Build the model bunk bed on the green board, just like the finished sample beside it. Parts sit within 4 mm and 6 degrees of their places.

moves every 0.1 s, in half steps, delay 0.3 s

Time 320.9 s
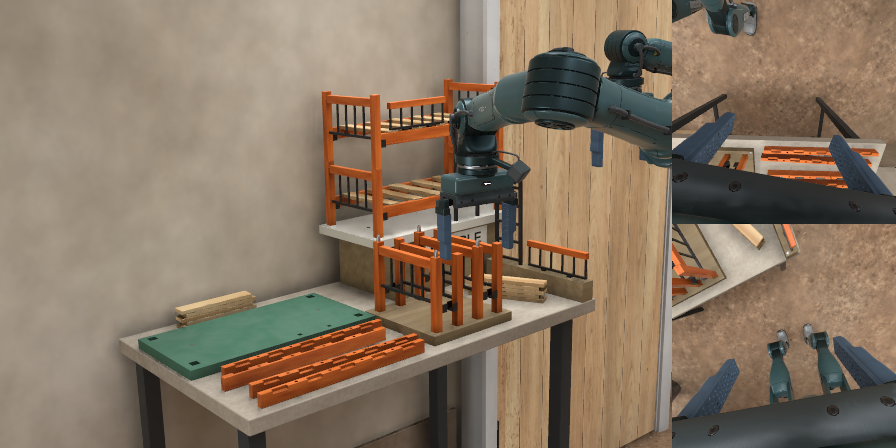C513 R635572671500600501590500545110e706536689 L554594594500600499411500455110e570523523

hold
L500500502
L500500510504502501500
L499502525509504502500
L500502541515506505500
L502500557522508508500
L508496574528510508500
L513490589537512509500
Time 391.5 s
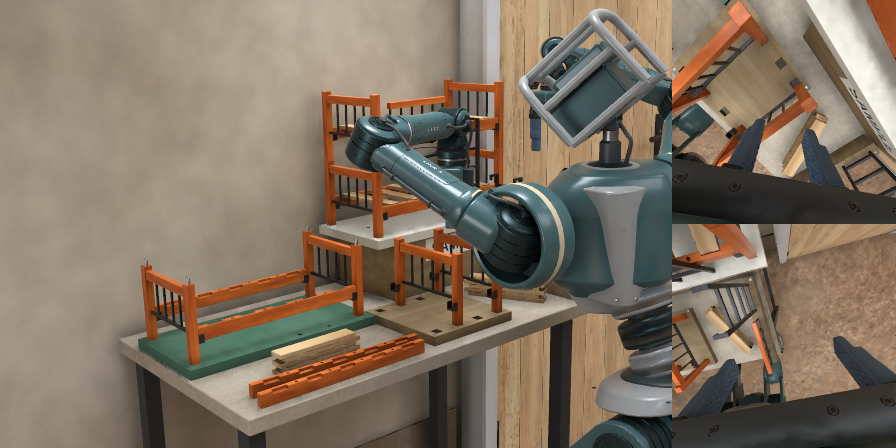C513 R623577755500600500579500561110e690552739 L565613713500600500527500596044e520556654

L564578531500518498500
L544572523502516500500
L525558513502514500500
L509532504
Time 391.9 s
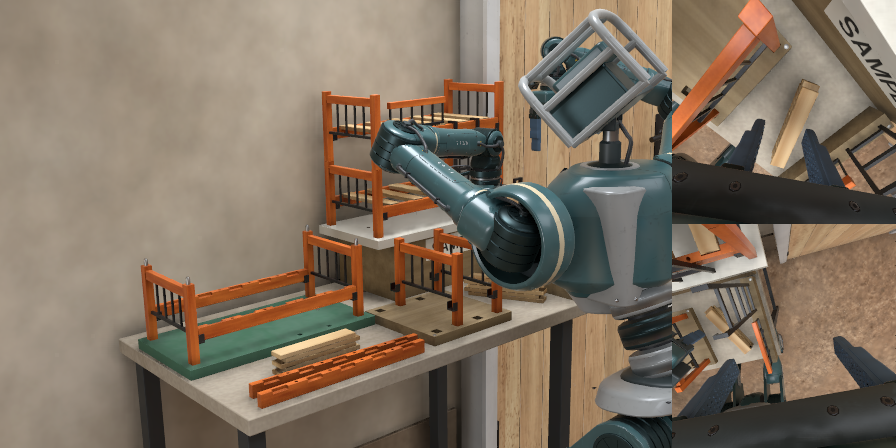C513 R623577755500600500579500561110e690552739 L582628721501600499538500592044e531563668

L502510502
hold
hold
L498516500500502500500
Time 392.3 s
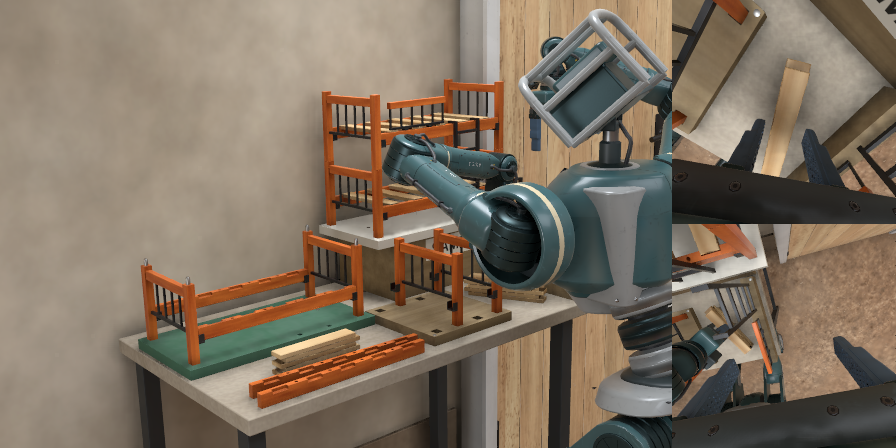C513 R623577755500600500579500561110e690552739 L585636723501600500544500590044e533568671

L498534500
L500540498
L502536500
L500522500
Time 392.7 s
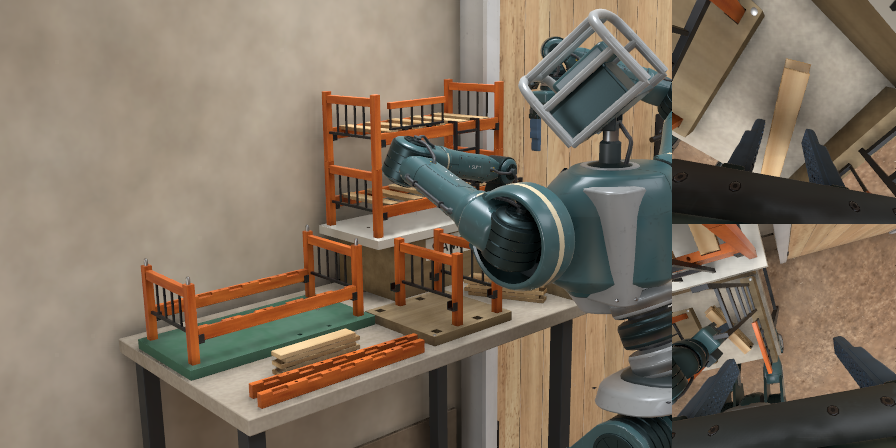C513 R623577755500600500579500561110e690552739 L585640723501600500545500589044e533569672

hold
hold
L500498500500500500474
hold
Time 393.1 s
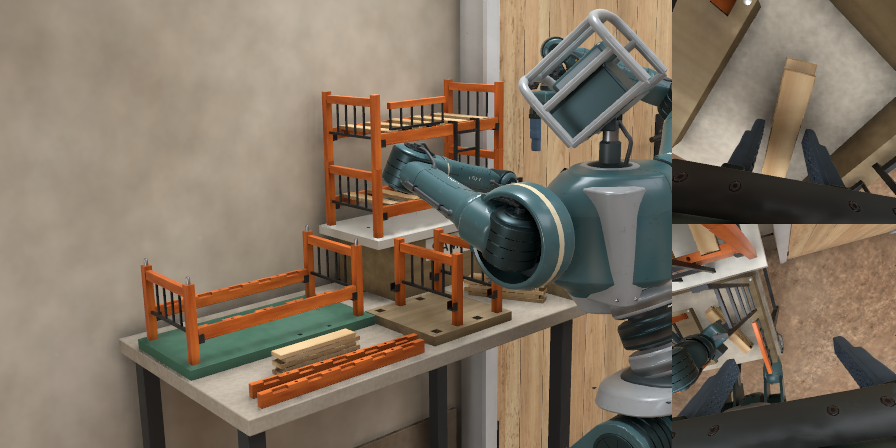C513 R623577755500600500579500561110e690552740 L585645723501600500545500589044e533572673

hold
hold
hold
hold
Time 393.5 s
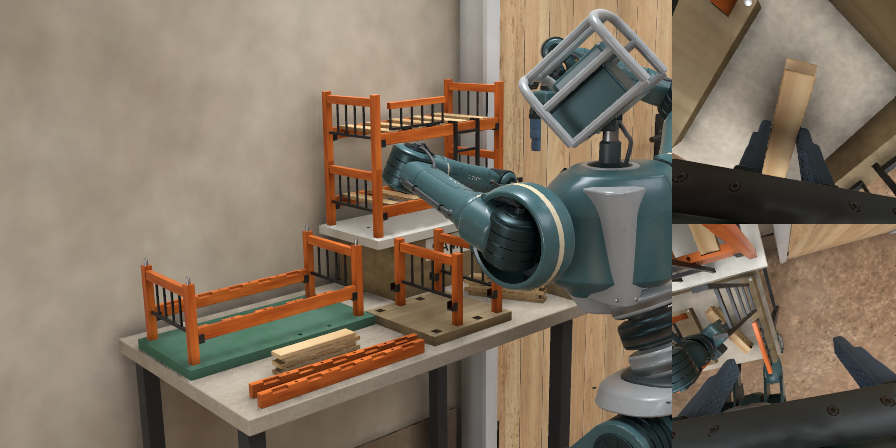C513 R623577755500600500579500561110e690552740 L585645723501600500545500590029e533572673

L500498500
L500480500
L498456498
L489434488500502500500
L481416477500504500500
L473410467500506500500
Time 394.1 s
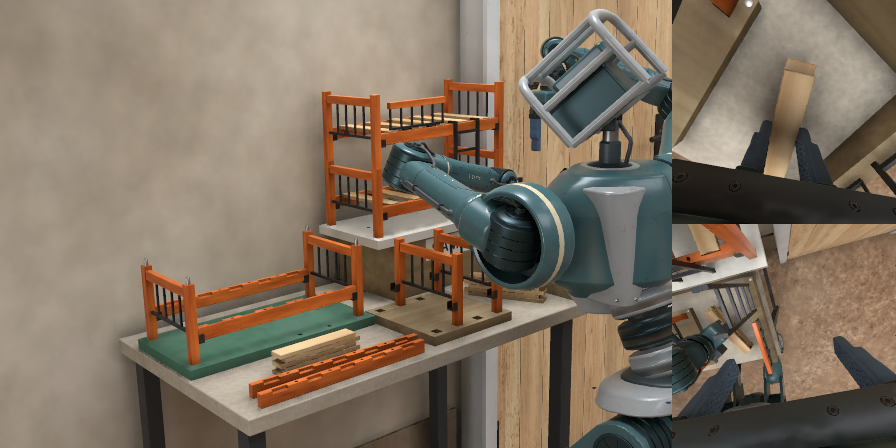C513 R623577755500600500579500561110e690552740 L585640723501600500545500589029e533569672

L465412462500506500500
L456416458498506500500
L446424456498508500500
L433438455498508500500
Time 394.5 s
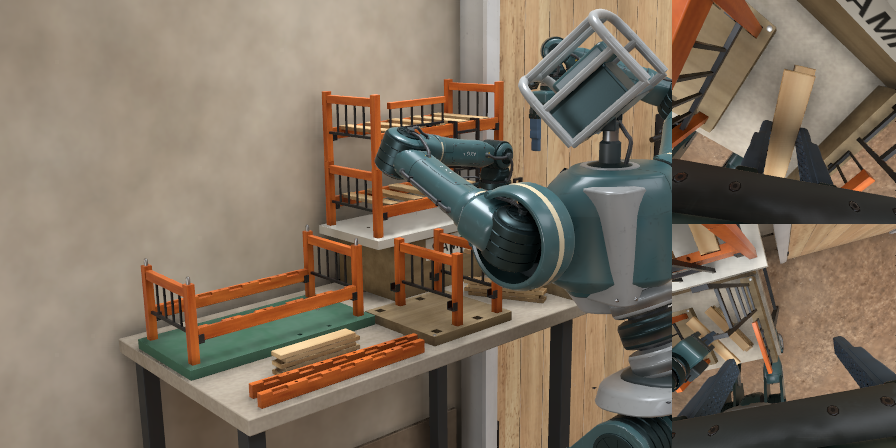C513 R623577755500600500579500561110e690552740 L579621716501600501548498588029e527560663

L419452456498508502500
L411470458500508500500
L406484461500508500500
L401490466498510500500
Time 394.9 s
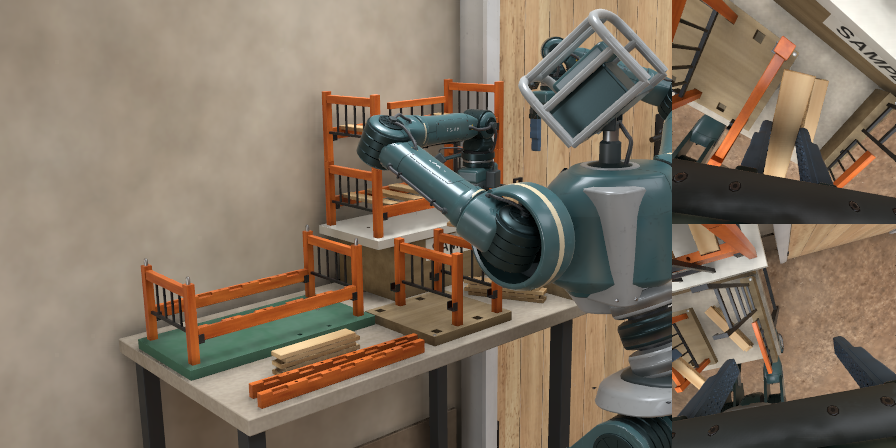C513 R623577755500600500579500561110e690552740 L567608708501600501553499585029e517556649

L399490468498510500500
L402490470500508502500e468514435
L400488472500508502500e475510440
L399484477498508500500
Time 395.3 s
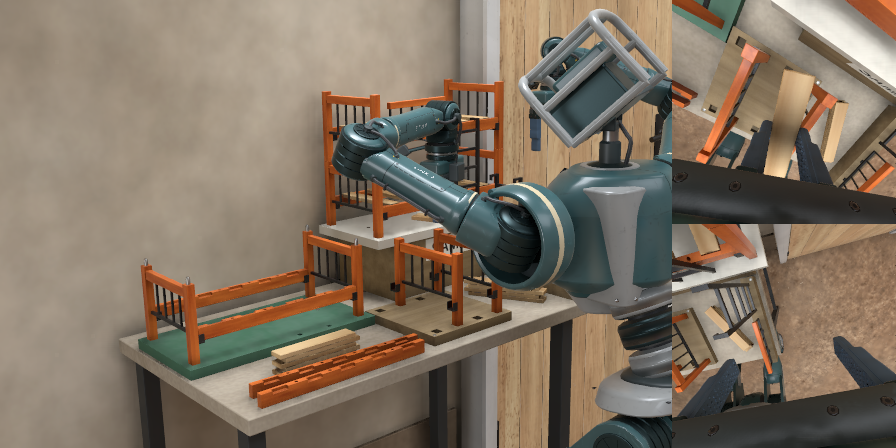C513 R623577755500600500579500561110e690552739 L544604698502600501559499580029e506560634

L397484479498508500500
L398492481500510502500
L398500483500510502500
L399514487500510500500
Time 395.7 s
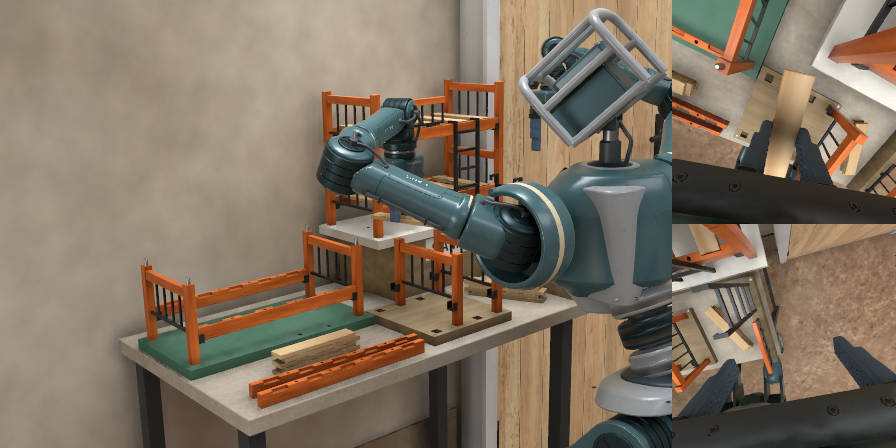C513 R623577755500600500579500561110e690552740 L524601693502600501564499577029e501563622

L402526490500510500500
L404538492500510502500
L409548493500510502500
L411556494500508500500
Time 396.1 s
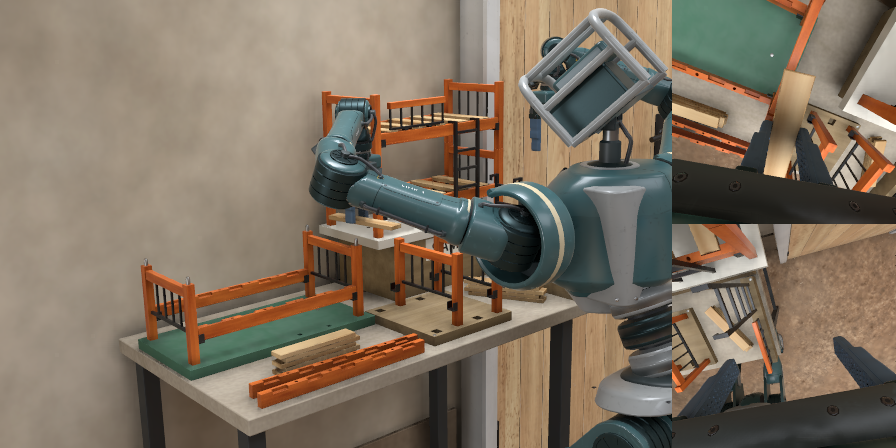C513 R623577755500600500579500561110e690552740 L501603689502600501570498572029e498568616

L415562496500508500500
L422568498500510502500e495522507
L428570499500508502500
L447562499500506502500
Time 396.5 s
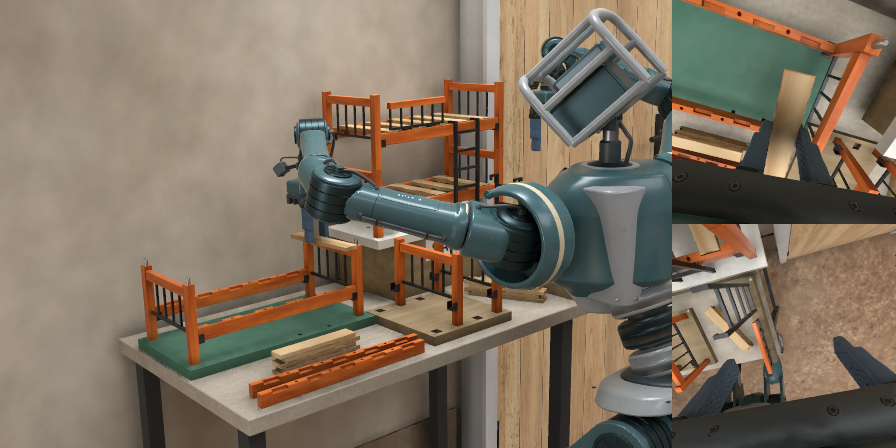C513 R623577755500600500579500561110e690552740 L481614687502600501574498567029e497574616

L467550501
L486528501502502500500
hold
hold
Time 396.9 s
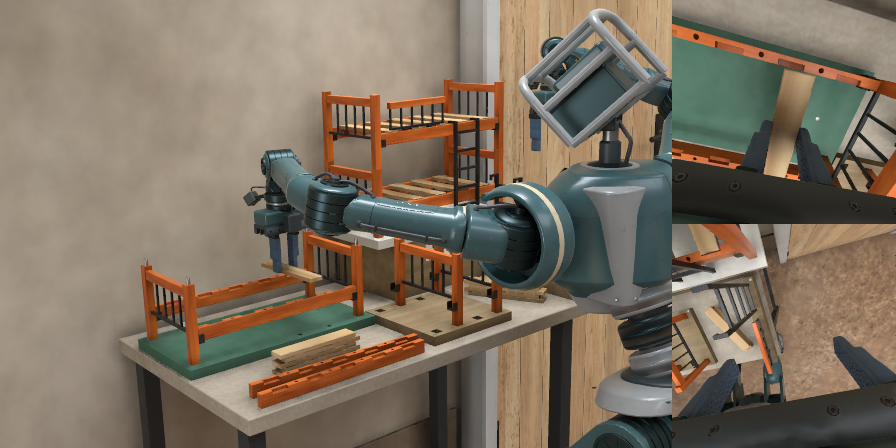C513 R623577755500600500579500561110e690552740 L467628686501600500578499563029e496579618

L502500502
hold
hold
L500506500
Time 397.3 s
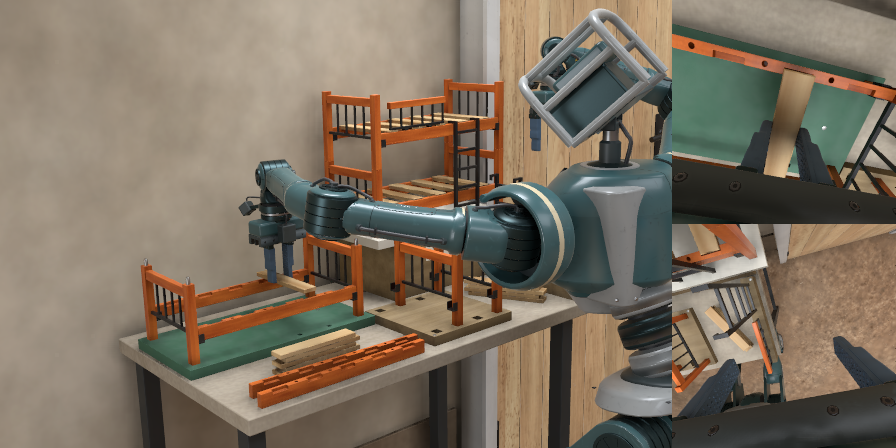C513 R623577755500600500579500561110e690552740 L466630686501600501578498562029e496580617

L502510500
L502514500
L500514500
L500512500
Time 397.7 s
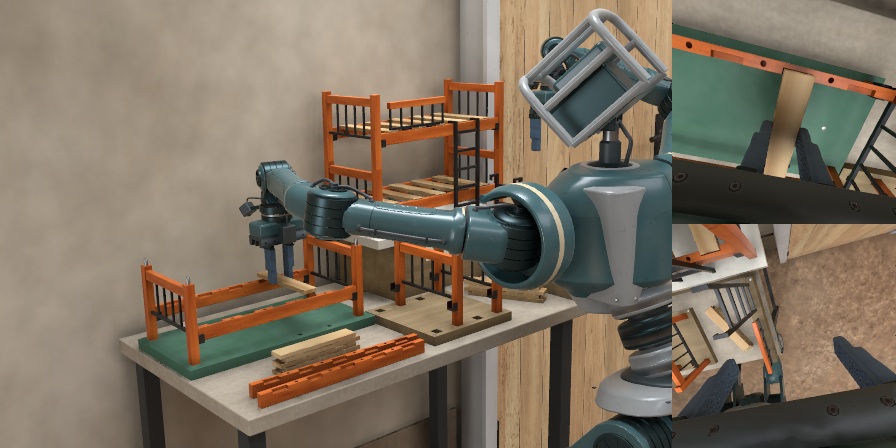C513 R623577755500600500579500561110e690552740 L467632686501600501578498562029e496580617

L500512500
L500508500500500502500
hold
hold
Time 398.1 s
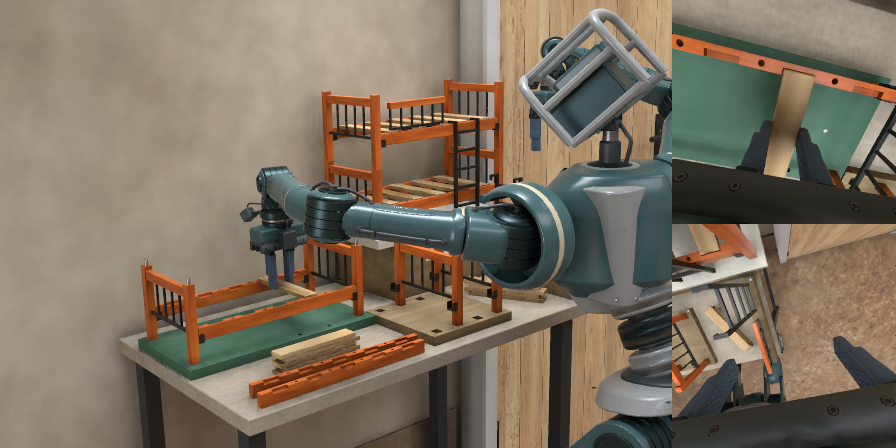C513 R623577755500600500579500561110e690552740 L466634686501600501578499562029e495581617

L500504500500500500511
hold
hold
hold
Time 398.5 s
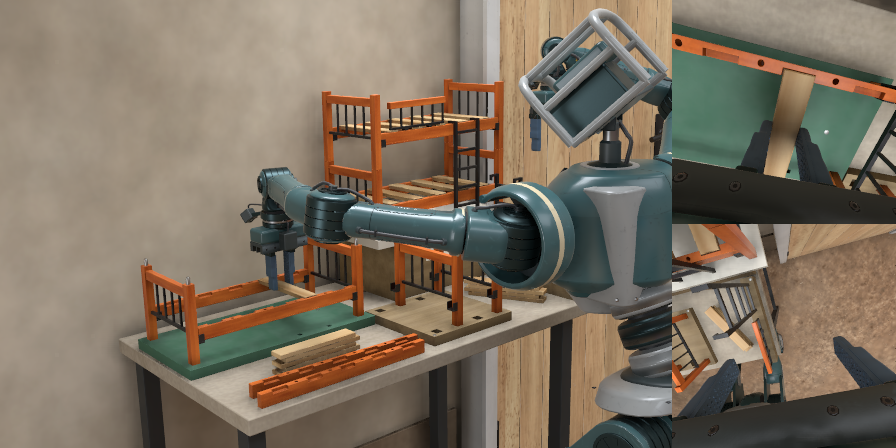C513 R623577755500600500579500561110e690552740 L467634686501600500578499562031e495581617

L500494500
L500472500
L506448501
L535436503500496500500
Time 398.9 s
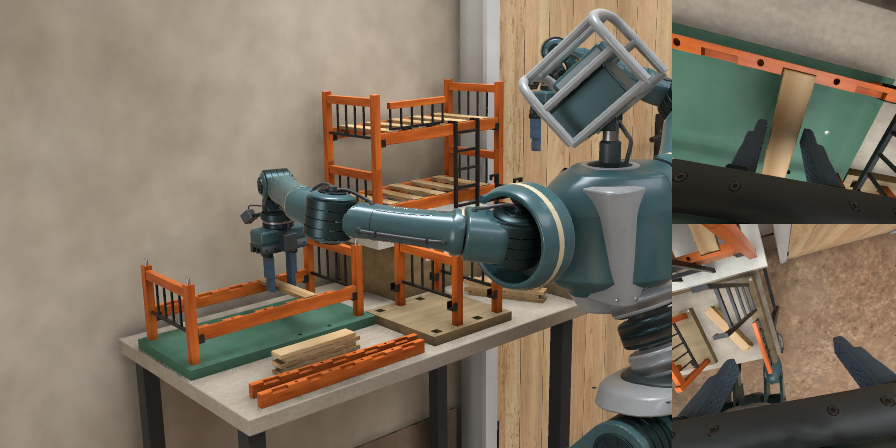C513 R623577755500600500579500561110e690552740 L467634686501600501578499562040e495581617

L564434505500490500504
L579434506500488500500
L585438504500488500500
L591444505500490500500e508468498
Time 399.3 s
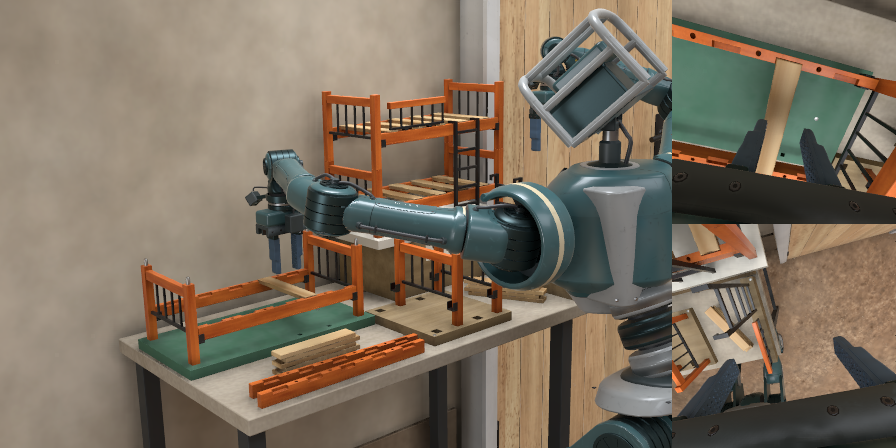C513 R623577755500600500579500561110e690552740 L474622687500600501576499565042e496577616

L595452506500490498500e509468504
L600464507500490498500
L602474509500490500500
L604482509500492500500
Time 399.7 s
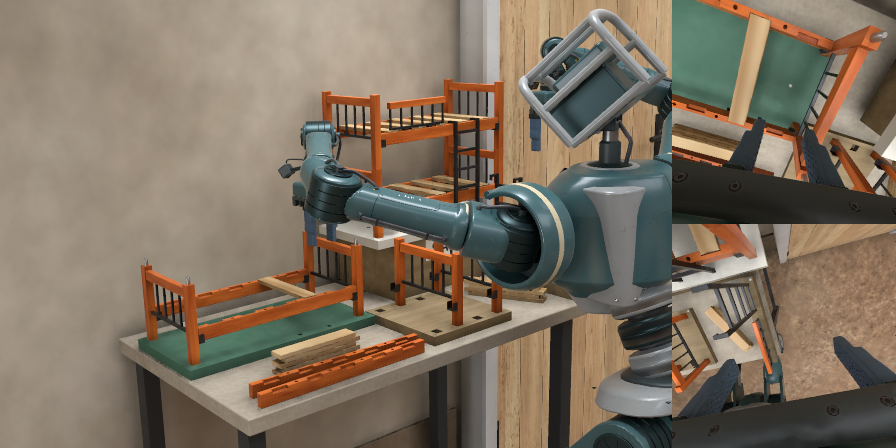C513 R623577755500600500579500561110e690552740 L494609688500600501571499571044e498570615

L604490509500492498500
L605494512500492498500
L606494516500494498500
L605496523500494498500e523470552
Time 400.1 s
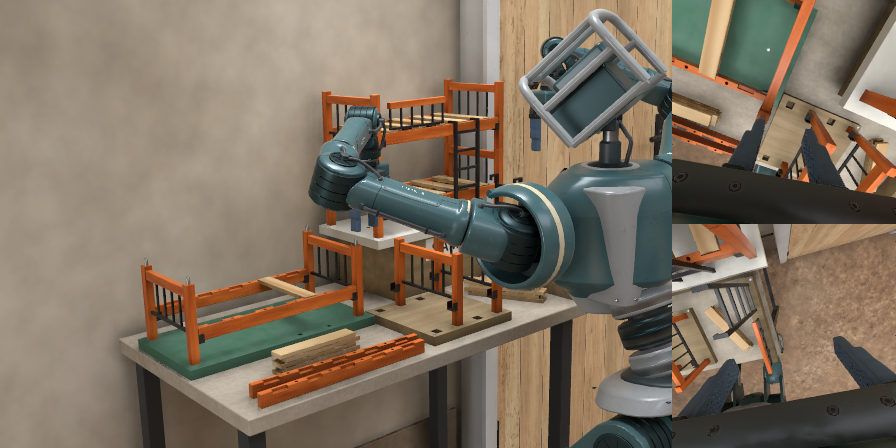C513 R623577755500600500579500561110e690552740 L519605691500600501565499576044e500566619

L602498529500492498500e531468559
L600500536500492500500
R500500500 L597506541500494500500
L594518546500494498500
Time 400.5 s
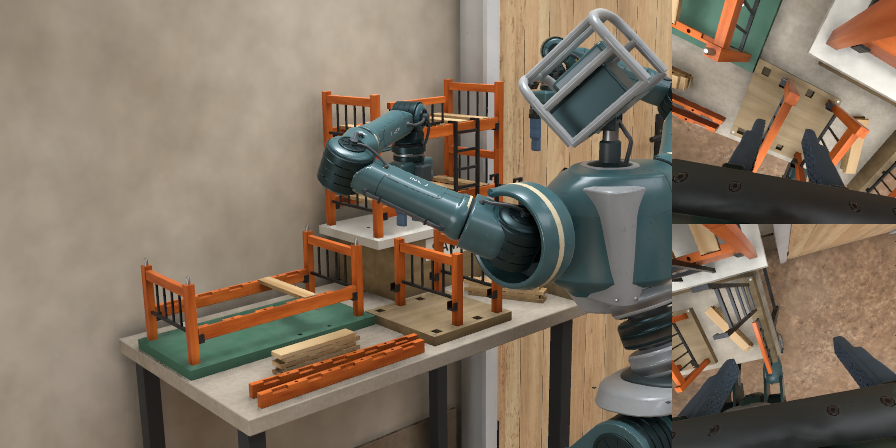C513 R623577755500600500579500561110e690552740 L542604696500600500561499580044e505560630

L588532549500492498500
L578546551502490498500
L570558551502490498500
L564568550500490500500
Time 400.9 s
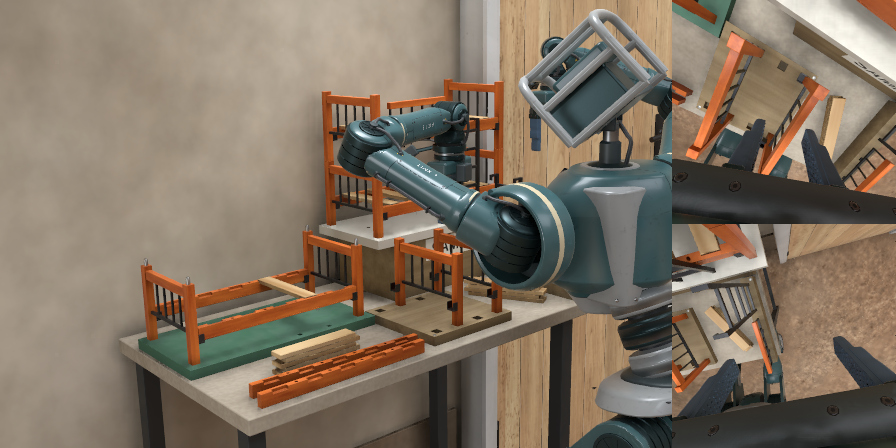C513 R623577755500600500579500561110e690552739 L560607706500600500557500582044e514557647

L557574549500488500500
L551580548502488500500
L546580541502490500500
L533572530502494500500
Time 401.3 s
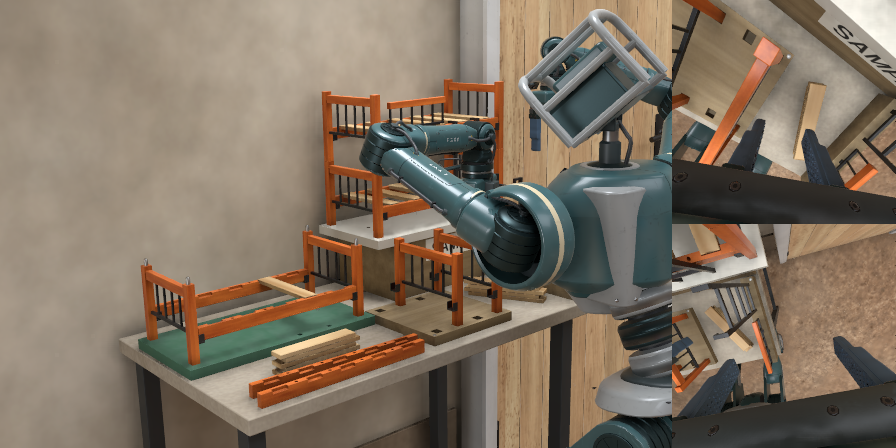C513 R623577755500600500579500561110e690552739 L576624718501600499548500588044e525562662

L519558521
L506532509502498498500
hold
hold
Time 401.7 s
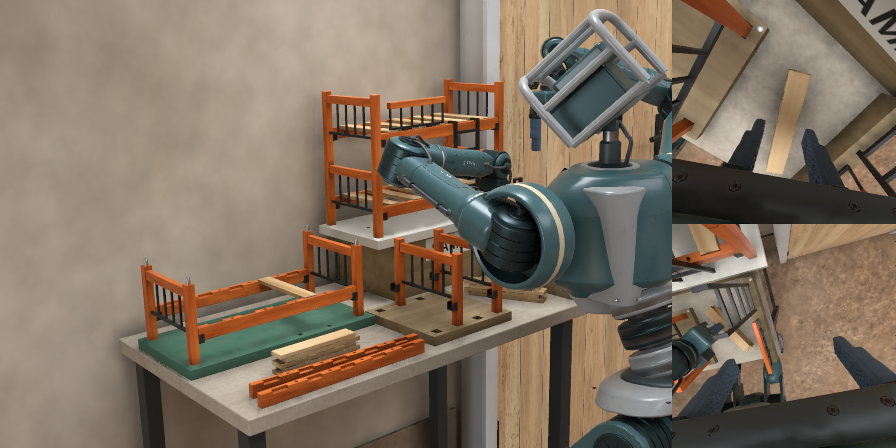C513 R623577755500600500579500561110e690552739 L582638724500600500545500589044e531570671

hold
L500516502
L502534502500500502500
L502542502
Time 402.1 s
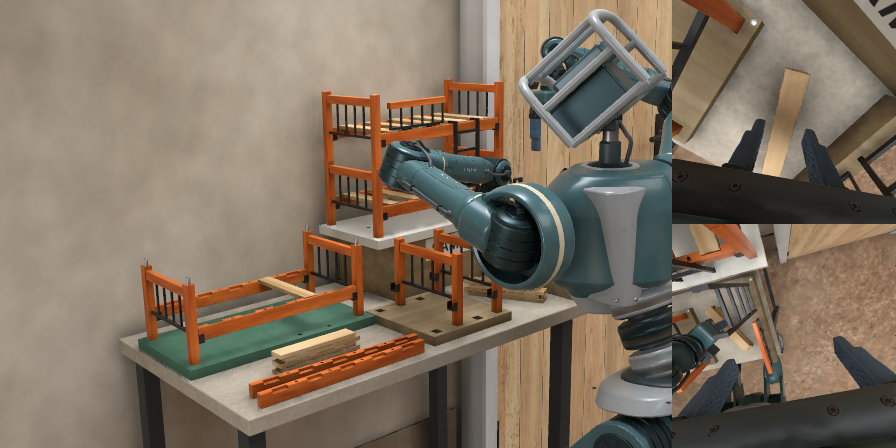C513 R623577755500600500579500561110e690552739 L582639724501600500544499590044e531570671

L502536500
L500520500
L500506500
L500500500
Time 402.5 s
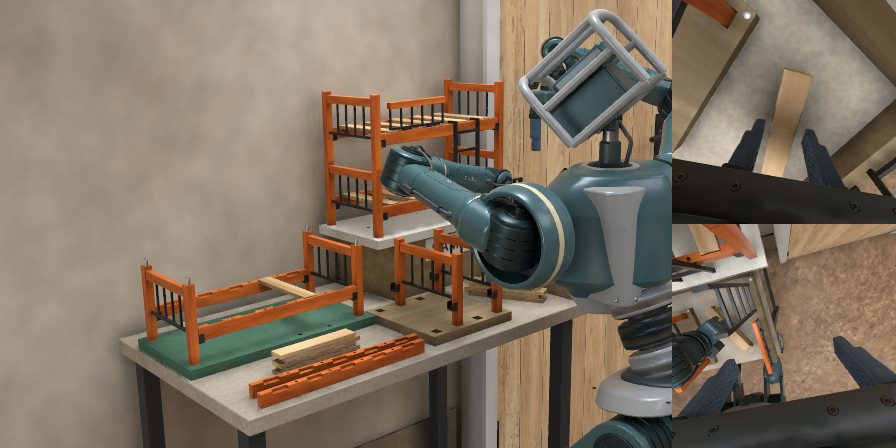C513 R623577755500600500579500561110e690552739 L583647724500600500544500590044e532574673

L500500500500500500474
hold
hold
hold
hold
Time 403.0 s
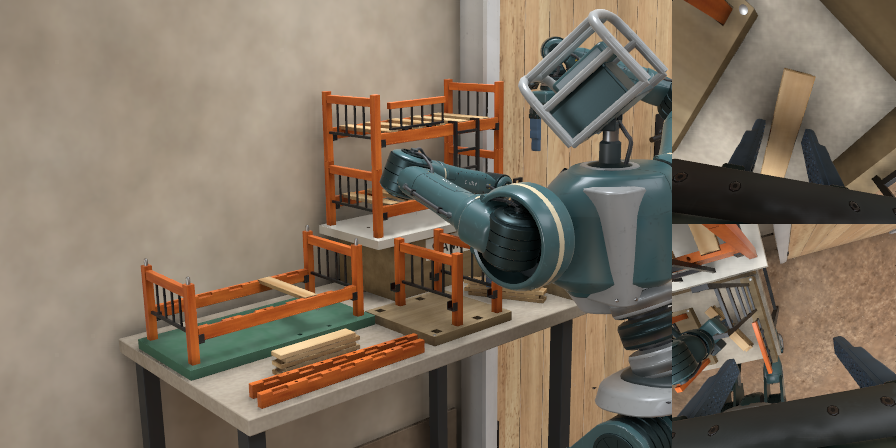C513 R623577755500600500579500561110e690552739 L583647724500600500544500590035e532575673

hold
L500496500
L500478500
L500454498500502500500
L494428489500506500500
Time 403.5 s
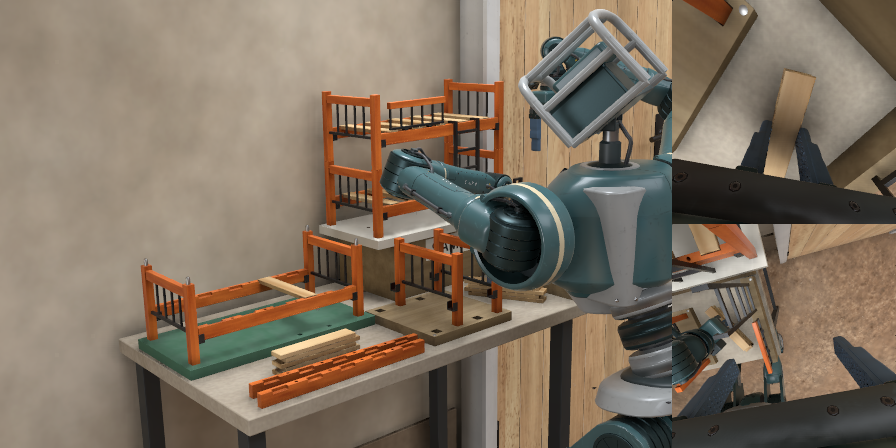C513 R623577755500600500579500561110e690552739 L583647724500600500544500590029e532574673

L487408478500508500500
L480404465500508500500
L474410454500508500500e472448453
L462414447498508500500
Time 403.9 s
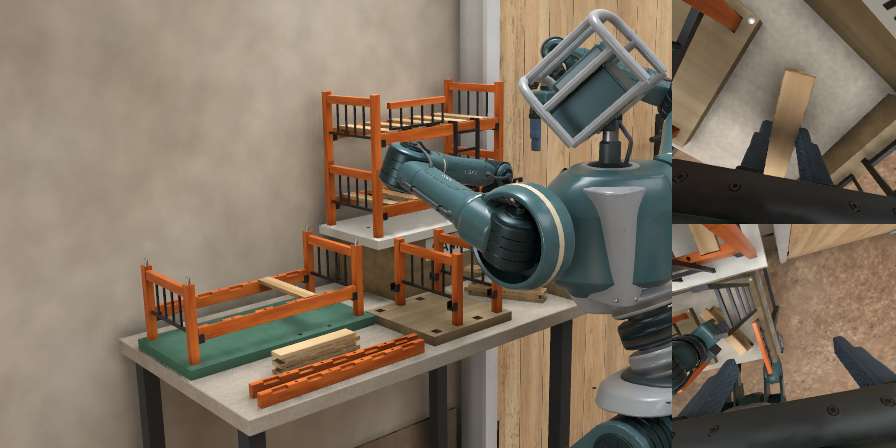C513 R623577755500600500579500561110e690552739 L582635723500600501547499588029e530567669

L451424443498508500500
L435438446498508500500
L418450452498506500500
L407464458498506500500
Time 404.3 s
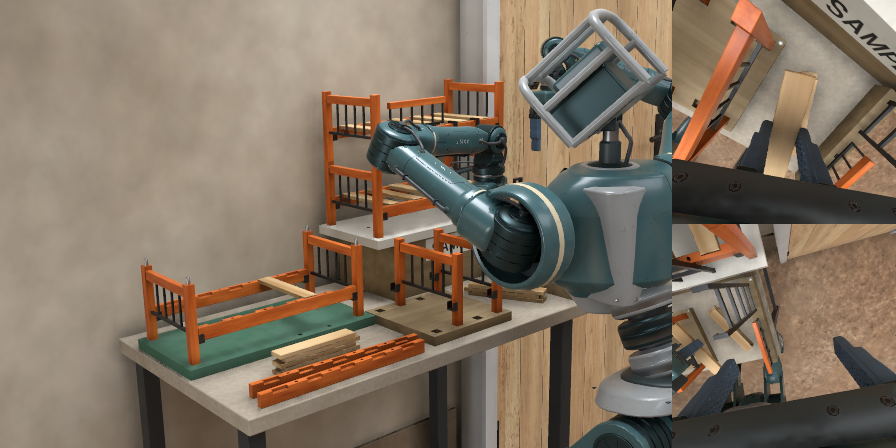C513 R623577755500600500579500561110e690552740 L575615712501600501552499585029e522557657

L400474464500506500500
L395484469500506500500
L394490471498506500500
L393492476498506502500
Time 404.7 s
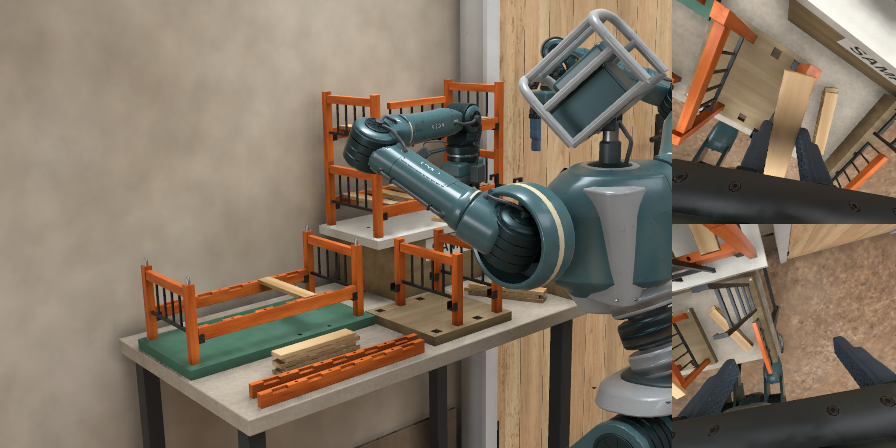C513 R623577755500600500579500561110e690552739 L554604701501600501557498582029e510557640

L393494476500506502500
L395494475500506500500
L393494476498508500500e484514452
L393496478498510502500e487512460
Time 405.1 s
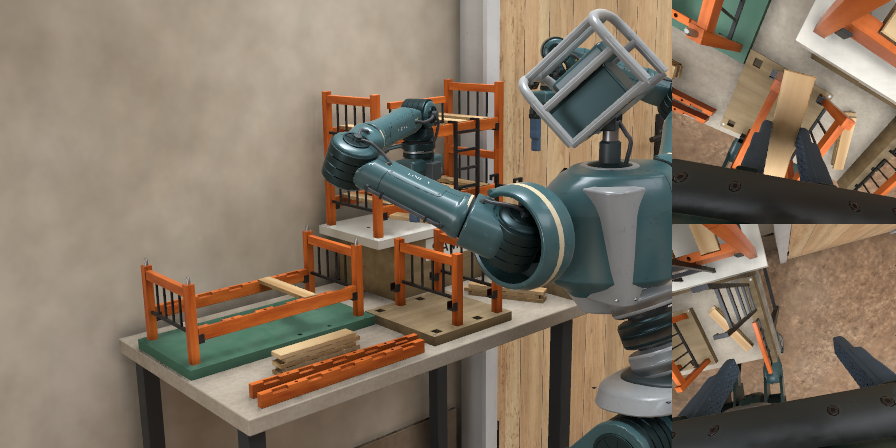C513 R623577755500600500579500561110e690552739 L534603695501600501561499579029e502562627

L394500482500512502500e489516466
L395512488500514500500
L399526497500516500500
L413548514500516502500
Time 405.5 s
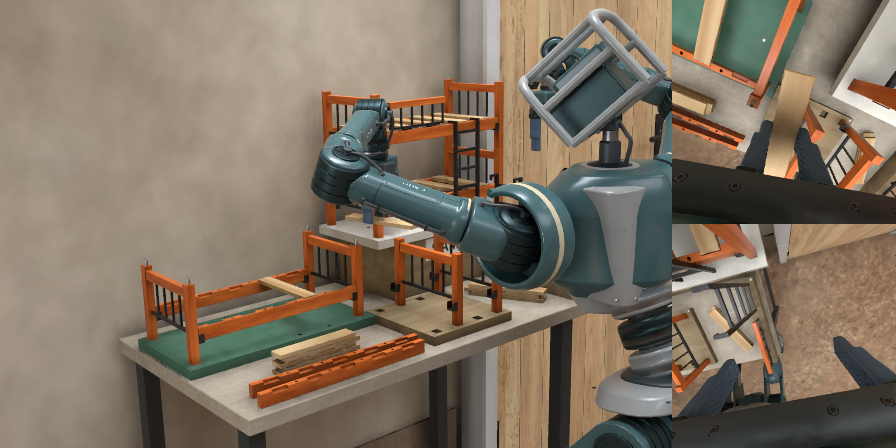C513 R623577755500600500579500561110e690552740 L510602690501600501566499575029e499566617

L429568529500512502500
L445584538500510500500
L459590539500510500500
L474582530
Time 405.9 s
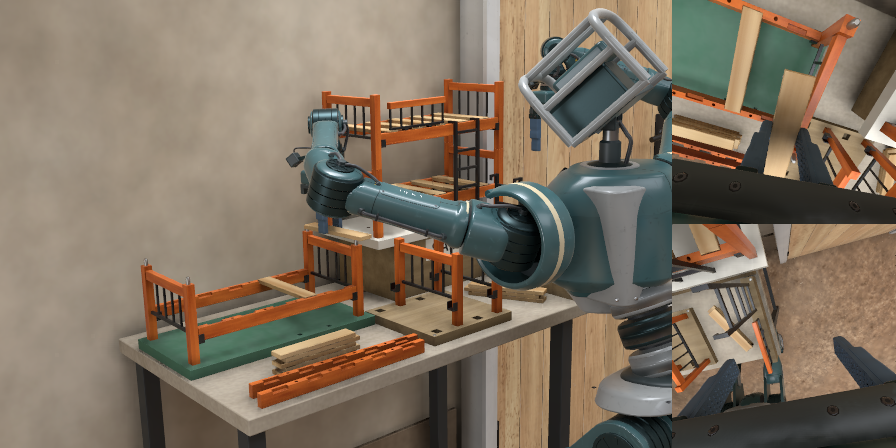C513 R623577755500600500579500561110e690552740 L487612691501600500575499567029e498572619

L488564519502504502500
L498536509
hold
hold
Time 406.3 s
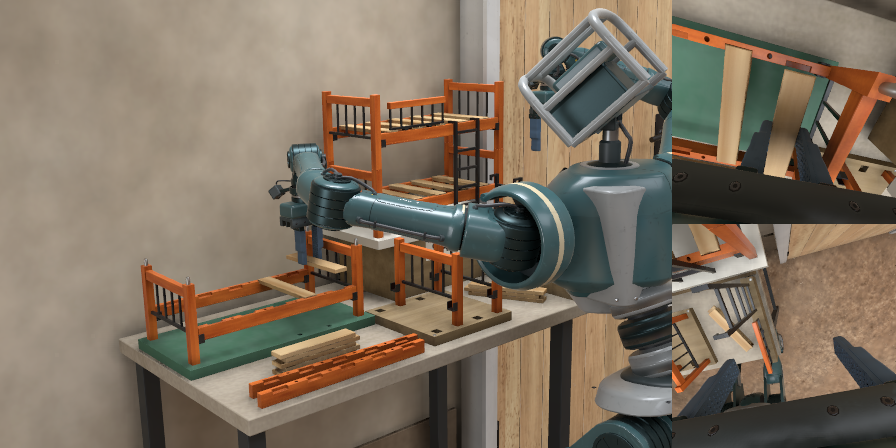C513 R623577755500600500579500561110e690552740 L480629697501600500578499563029e497579625

hold
hold
L500504500
L498510500
L498514500
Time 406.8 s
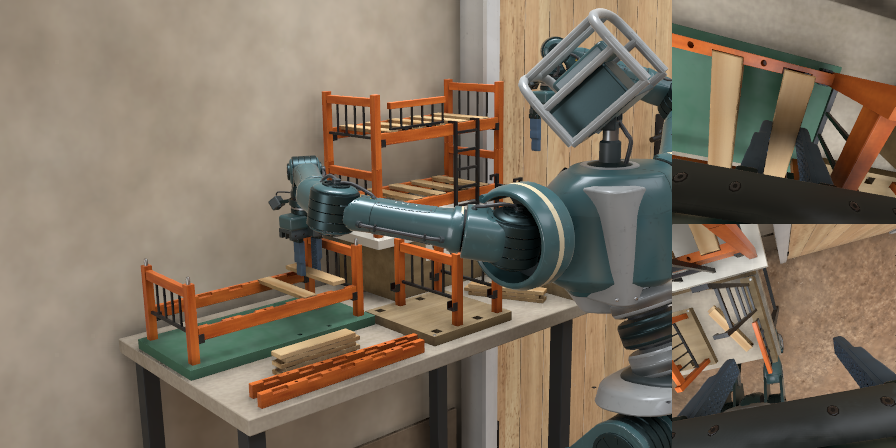C513 R623577755500600500579500561110e690552740 L481630697501600501578499562029e497580624

L500514500
L502514500
L500512500
L500508500
